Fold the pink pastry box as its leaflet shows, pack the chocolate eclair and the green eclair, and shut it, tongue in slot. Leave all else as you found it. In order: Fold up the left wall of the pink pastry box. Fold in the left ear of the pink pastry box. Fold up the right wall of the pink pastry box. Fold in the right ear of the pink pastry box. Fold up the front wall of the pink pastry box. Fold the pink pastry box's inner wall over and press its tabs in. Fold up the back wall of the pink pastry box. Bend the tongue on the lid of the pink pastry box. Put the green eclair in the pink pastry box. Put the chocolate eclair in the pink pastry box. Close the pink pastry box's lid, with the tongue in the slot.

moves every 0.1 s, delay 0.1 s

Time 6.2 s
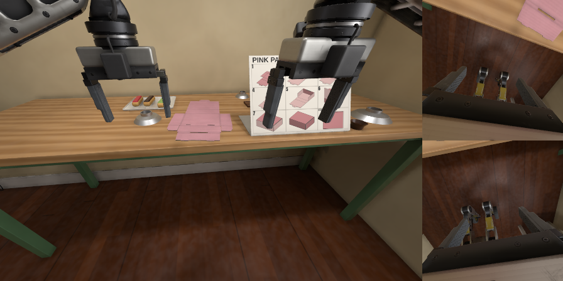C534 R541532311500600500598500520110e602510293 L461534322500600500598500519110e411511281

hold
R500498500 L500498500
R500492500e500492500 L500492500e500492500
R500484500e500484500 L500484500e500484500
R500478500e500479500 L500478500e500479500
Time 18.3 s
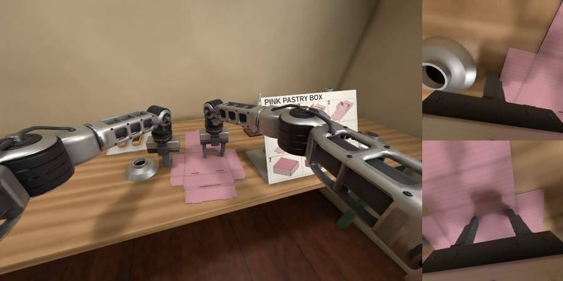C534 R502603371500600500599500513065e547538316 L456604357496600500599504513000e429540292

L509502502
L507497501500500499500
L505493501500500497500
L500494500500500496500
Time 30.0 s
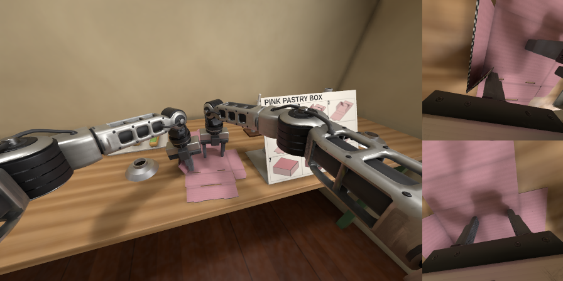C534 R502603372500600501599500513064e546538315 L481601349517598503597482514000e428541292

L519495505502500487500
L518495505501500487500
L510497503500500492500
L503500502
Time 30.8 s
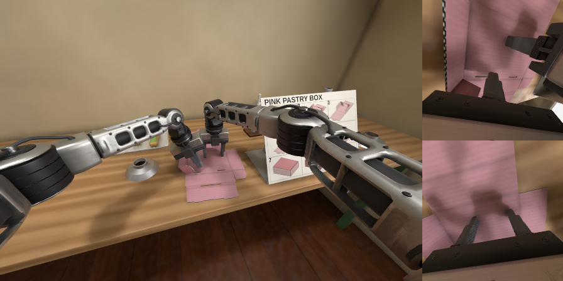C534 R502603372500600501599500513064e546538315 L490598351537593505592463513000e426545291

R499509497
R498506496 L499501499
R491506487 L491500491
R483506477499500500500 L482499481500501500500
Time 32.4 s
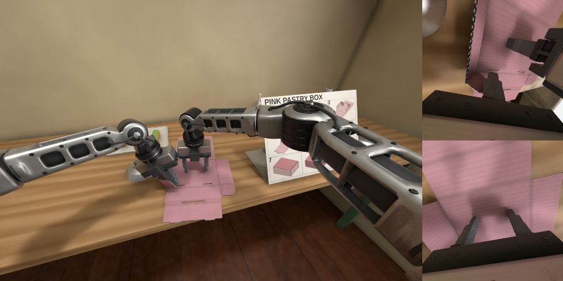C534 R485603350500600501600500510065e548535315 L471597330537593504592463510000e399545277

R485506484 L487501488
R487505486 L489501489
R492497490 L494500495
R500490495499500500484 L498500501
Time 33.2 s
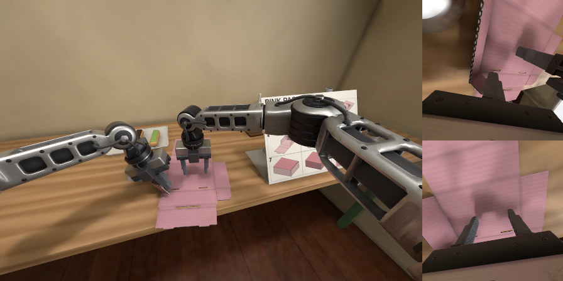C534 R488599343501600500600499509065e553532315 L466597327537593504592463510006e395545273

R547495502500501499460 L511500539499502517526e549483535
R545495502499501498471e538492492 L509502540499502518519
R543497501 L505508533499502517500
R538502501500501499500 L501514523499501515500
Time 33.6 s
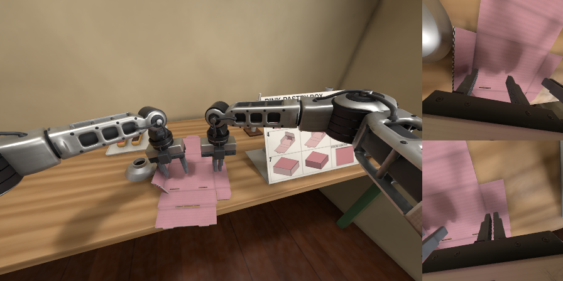C534 R508596344502600500600498508000e571529313 L470597342515599501599485508065e415539287

R524511501 L499516512500500509500
R510517501500500499500 L499514504
R502512500 L498513501501500501500
R501504500 L499514500
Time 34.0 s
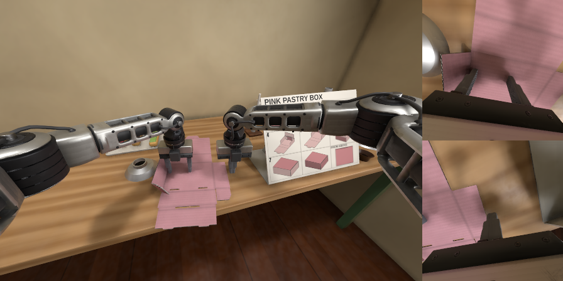C534 R519600345503600501600497507000e580531311 L470603349500600499600500507065e427540291

L499515500
hold
hold
hold
hold
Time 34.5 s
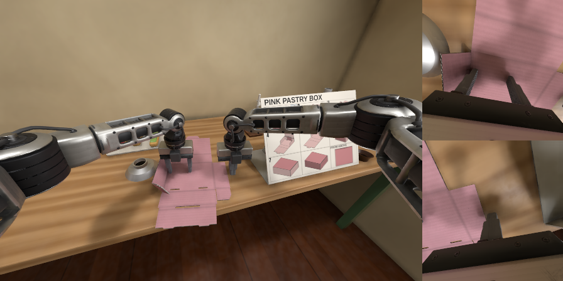C534 R520602345503600501600497507000e580531312 L470603349500600500600500507065e427540292

hold
R499501503
R499502503
hold
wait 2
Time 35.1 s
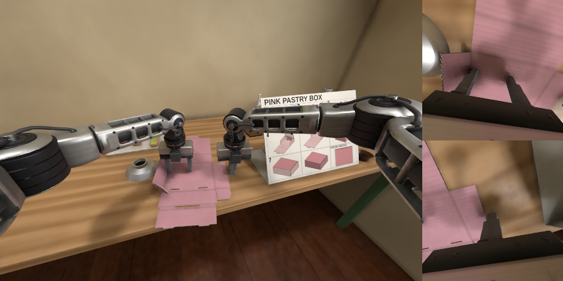C534 R520602345503600501600497507000e580531312 L470603349500600500600500507065e427540292

R499506504
R498511507
R497509505
R495504502
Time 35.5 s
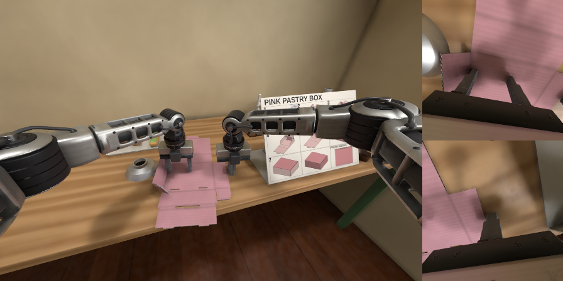C534 R519604347504600501600496507000e578533312 L470603349500600500600500507065e427540292

R493503501
R492502501
R493497501499500502500
R497492501
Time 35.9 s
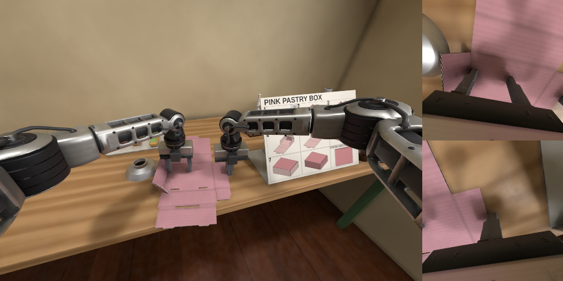C534 R517604347504600501600496507000e577533313 L470603349500600500600500507065e427540292

R501493501500500503500
R506499501500500503500
R506506502
R501511502
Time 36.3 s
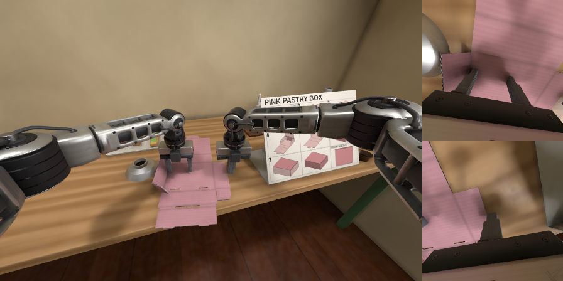C534 R519602347500600500600500507000e579532312 L470603349500600500600500507065e427540292

R495508501
R492503501500500501500
R492500501503500506500
R494498501506500511500
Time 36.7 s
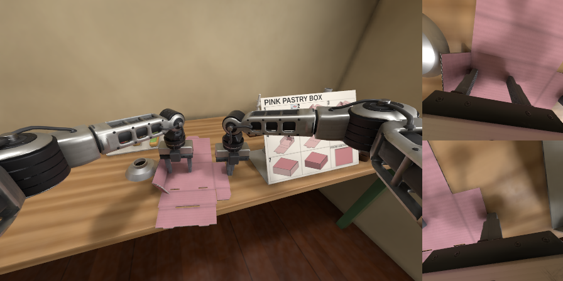C534 R517604347499600501600501507000e579534312 L470603349500600500600500507065e427540292

R493495501507499515500
R492493501507498516500
R491492501508498516500
R489491501508497516500
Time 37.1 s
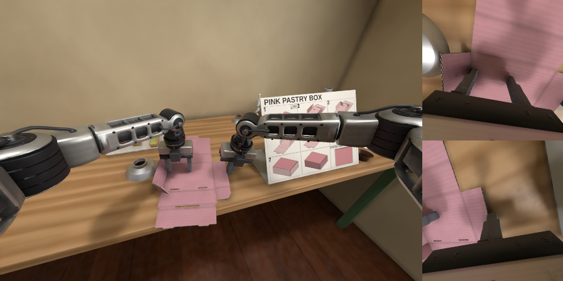C534 R516602347479597511598520509000e589535308 L470603349500600500600500507065e427540292

R487490501506497514500
R486491500505497512500 L500515500
R488495500
hold
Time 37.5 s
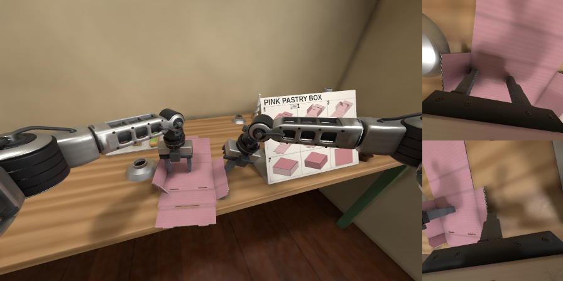C534 R514598347462590520592536514000e597537303 L470603349500600501600500507065e427540292

hold
hold
R494503500
R493502500
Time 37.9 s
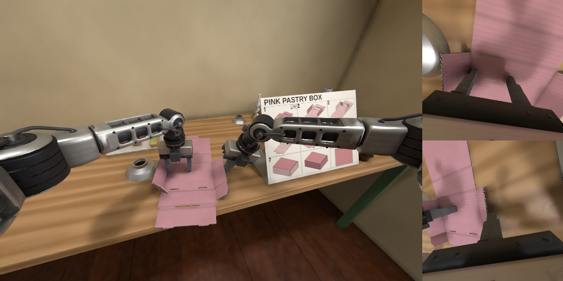C534 R513598347462590520592536515000e597537303 L470603349500600501600500507065e427540292

R489499500498499499500
R484495500497500497500e484491511 Le501506500
R478493499496500497500
R476494499495499499500
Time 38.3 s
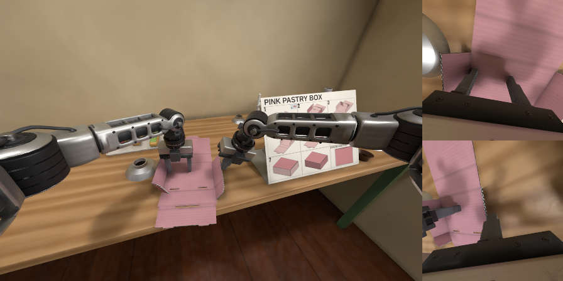C534 R509595347464592518593534513000e594535305 L470603349500600501600500507065e427540292

R475499500491499500500
R475505500487500499500
R479508500489500499500
R485509500493500500500
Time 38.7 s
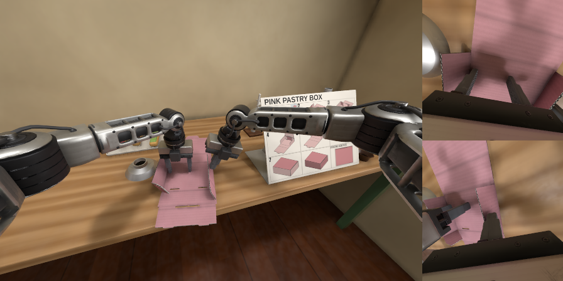C534 R499595346466594504594533509000e583534311 L470603349500600501600500507065e427539292

R492506501496500501500
R498502500499500501500
R509497494505500501500
R519495485510500501500
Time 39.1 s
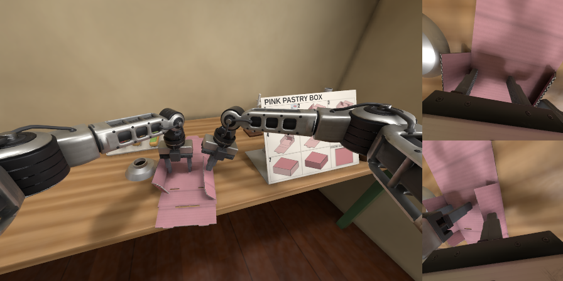C534 R497596346466594500594534508000e579536312 L470603349500600500600500507065e427539292

R527499479511500501500
R529505476509500501500
R521511472500500502500
R511515469491500504500
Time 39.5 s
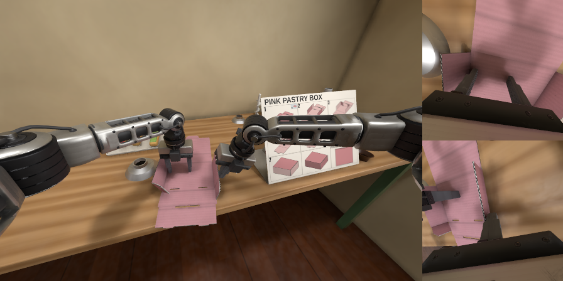C534 R509596335464592514593535513000e594534305 L470603349500600501600500507065e427539292

R502515470487500505500
R496512474487499504500e503504498
R486503484491499502500
R479496494
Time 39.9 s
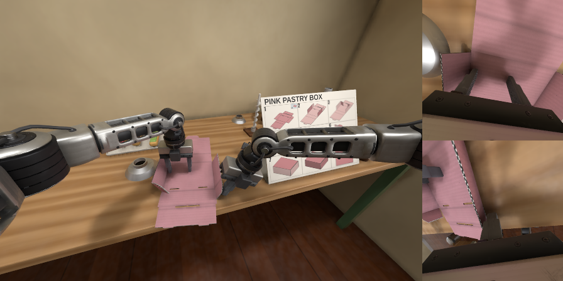C534 R509601322458591499591542507000e600537301 L470603349500600501600500507065e427539292

R477493502
R478493508
R481495515500500495500
R486499520501500490500
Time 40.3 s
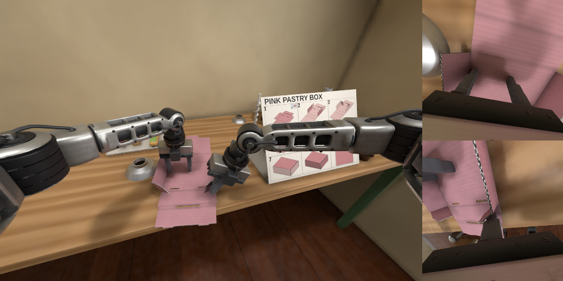C534 R500598323459591497591541506000e592536306 L470603349500600501600500507065e427539292

R491503521501500488500
R496507521501500488500
R501508522501500489500
R504507516500500491500
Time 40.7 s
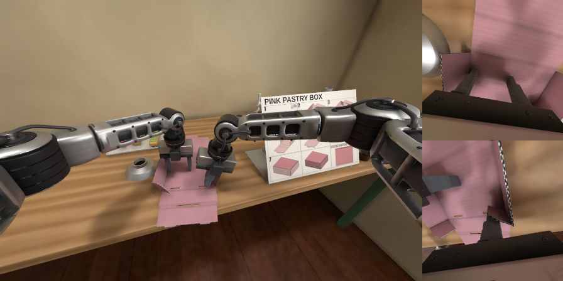C534 R496599331476597498597524507000e579533312 L470603350500600501600500508065e427539292

R504504509501500495500
R500502504501500499500
R492499502500500506500
R484496502499500511500
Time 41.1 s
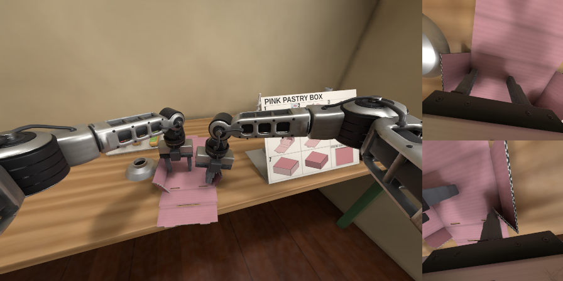C534 R497600334481598499598519507000e575532313 L470603350500600501600500508065e427539292

R481494501499500513500
R481495501499500513500
R489497501499500508500
R496500501
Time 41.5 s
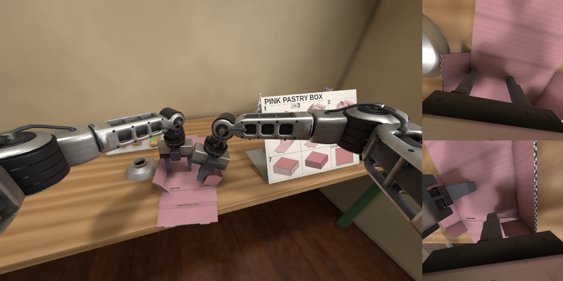C534 R489597334463593498593537507000e577536313 L470603350500600501600500508065e427539292

R499501501
hold
hold
hold
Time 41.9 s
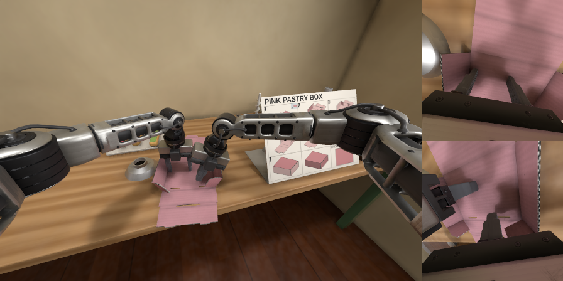C534 R489597334463593498592537507000e577536313 L470603350500600501600500508065e427539292

R500502501
R500502500
hold
hold
hold
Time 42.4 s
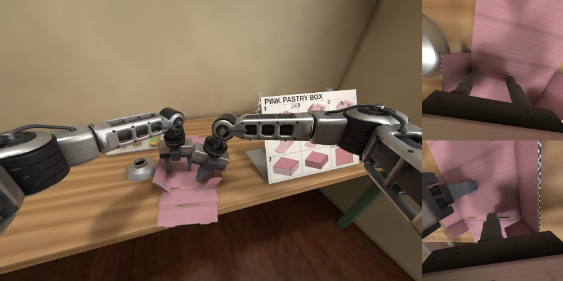C534 R489597334463593498592537507000e577536313 L470603350500600501600500508065e427539292

R503485507500499501500 L500502502499500500500
R506470513500498501520 L499488504499499500484
R509470519501494497500 L496476503500499498500
R510478522502489493529e486484504 L492471497500500497476
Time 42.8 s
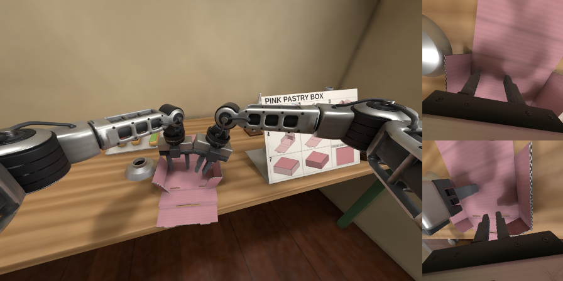C534 R491589337462593497592538509020e578534311 L470599350500600500600500509049e428538291

R508489523503487490500 L488469493500500496500
R508497522504487489523 L488468490501500495489
R508500522504487489500 L489476479500500494500
R508500522504487489523 L492486469500500493495
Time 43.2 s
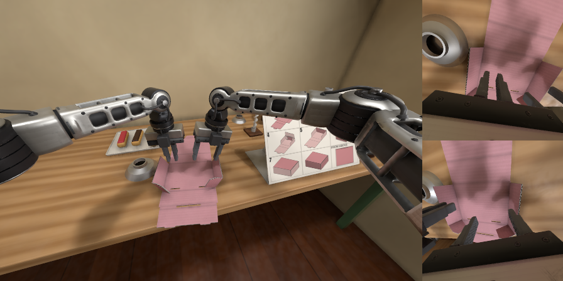C534 R495585347477597496593523529067e571529313 L465586346507600501599493509016e419532289

R508502522504487489500 L495495463500500492500
R507506521504488489507 L497500461500500492497
R505520516504491490500 L497502460500500492500
R503533509503495491500 L497503460500500491494
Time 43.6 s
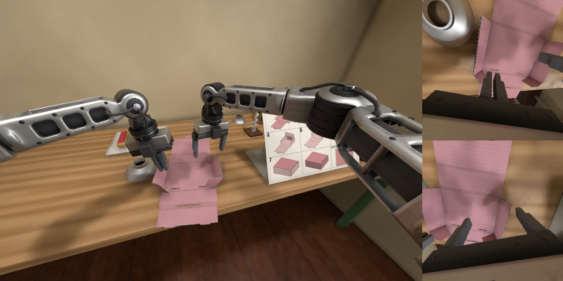C534 R498587357494600499588506547097e560528315 L463584330518598502598481509006e403532280

R502535504501498493500 L497506462500500491500
R500529501501499496500 L497511466500500490500
R500521500 L497522481500500490500
R500514500 L498532497500500491500
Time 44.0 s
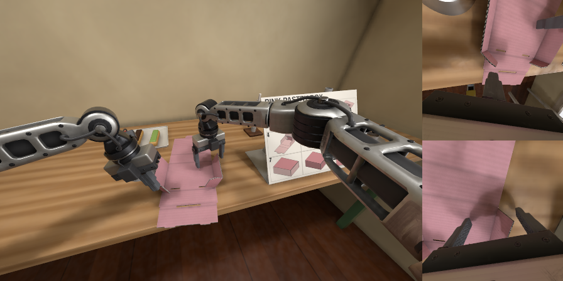C534 R498601358503600500586497551097e554533316 L461587315532595503594468509000e389537268

R500512501 L498532505500501493500
R500511500 L499526507501500494500
R501512500 L506513512
L513500517500500500500
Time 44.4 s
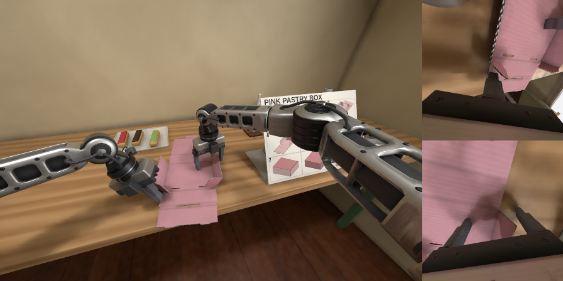C534 R498603359501600500586499551097e554536316 L461600317542591504590458509000e387545264

L514496520499500505500
L509499520499500510500
L504504519499500513500
L500506518499500513500
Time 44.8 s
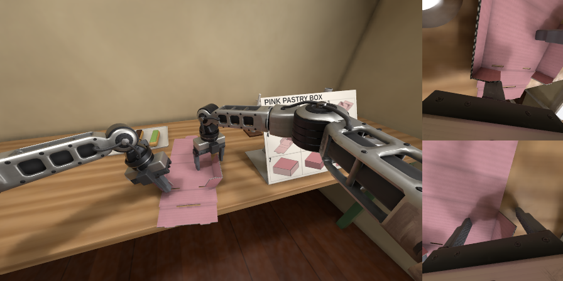C534 R498603359500600500586500551097e554536316 L466599325533594503594467509000e394544273

L496507517499500511500
L494506515499500508500
L495503509500500505500
L499501504500500501500
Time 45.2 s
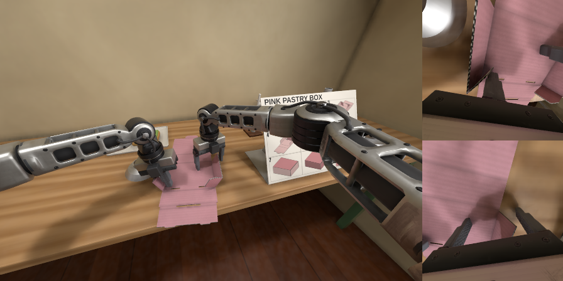C534 R498603359500600500586500551097e554536316 L464601331518598501598482509000e403542280

L508498503501500494500
L516495503501500489500
L519494503501500487500
L519494502501500488500
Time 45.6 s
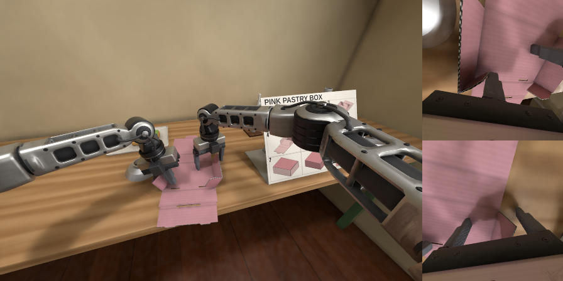C534 R498603359500600500586500551097e554536316 L468600332526597502596474509000e403543280

L516492489503500496500
L512490476505499504500e492487496
L509492467507499509500
L507496463509498511500
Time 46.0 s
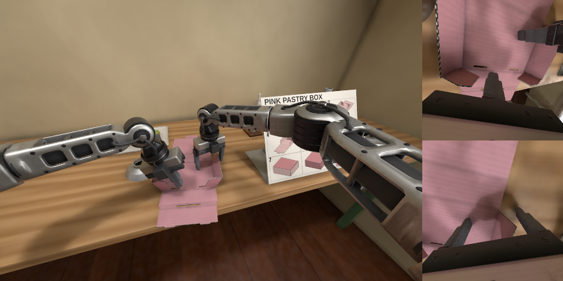C534 R498603359500600500586500551097e554536316 L475595325530595509595469508000e401542279

L505499462511498511500
L504500463512498511500
L503501464512498511500
L503502465512498511500
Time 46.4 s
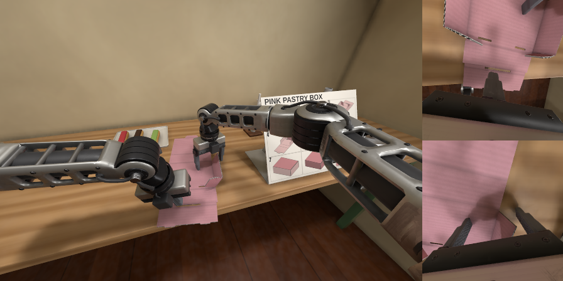C534 R498603359500600500586500551097e554536316 L478594308513596527599485506000e400536279

L502508468512497510500
L502516474511497508500
L502521484508498506500
L501522493505499504500
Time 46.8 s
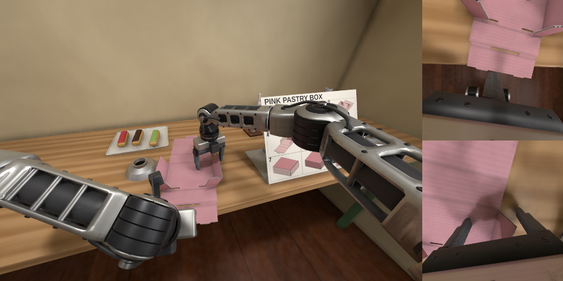C534 R498603359500600500586500551097e554536316 L479598296499591542600497508000e409536284

L500514499
hold
L500501501500500500500
hold
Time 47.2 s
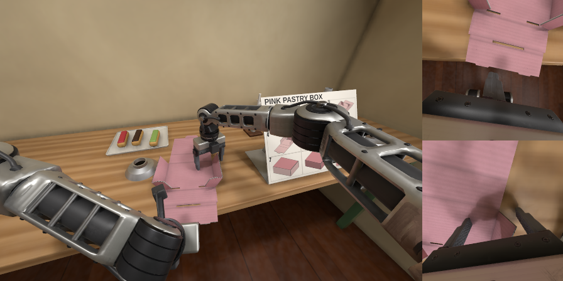C534 R498603359500600500586500551097e554536316 L479603294496588547600500509000e413540287

hold
L499511505
L498519510
L498513511
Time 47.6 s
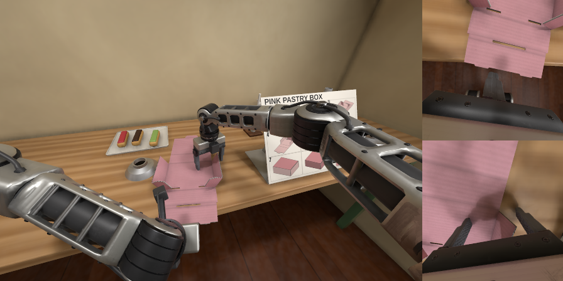C534 R498603359500600500586500551097e554536316 L479606295496588547600500509000e413541287

L499501510
L499492508
L499486505
L499482506
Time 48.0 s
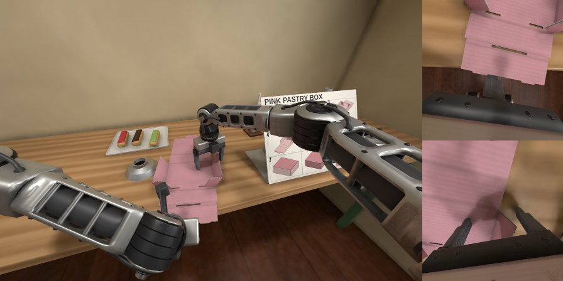C534 R498603359500600500586500551097e554536316 L479606298496588546600500509000e412541286

L499482508
L499484511502500500500
L499487514504499500500
L499486518
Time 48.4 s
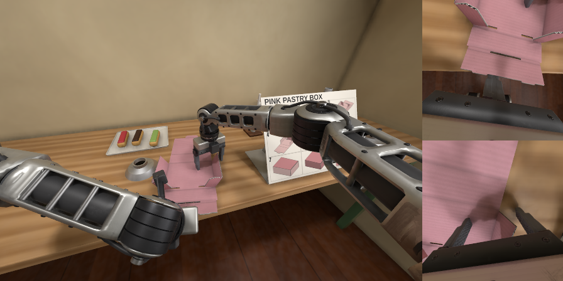C534 R498603359500600500586500551097e554536316 L478599301496588548600500509000e411536286

L498487522502500500500
L497493526
L497500527500499500500
R501511499500500496500 L497505526499497499500
